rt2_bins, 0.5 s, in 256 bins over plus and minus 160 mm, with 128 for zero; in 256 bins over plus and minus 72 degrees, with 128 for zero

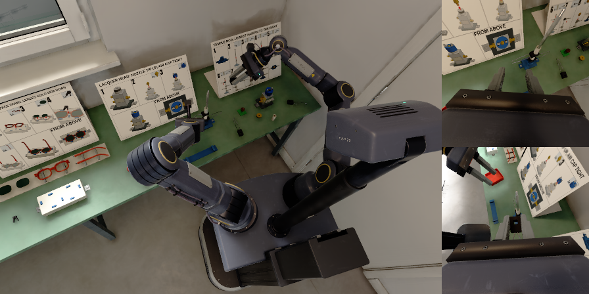R 572 25 1058, -5 71 -70, 100 7 0, 21. L 468 235 965, 66 -14 -74, -21 -98 1, 42. Base. Camera -127 377 1949, 40 -22 -89, -26 -96 11

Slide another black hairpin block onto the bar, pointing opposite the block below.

0 110 167 119 128 128 143 255 128 128 128 128 128 128 157 128 128 128
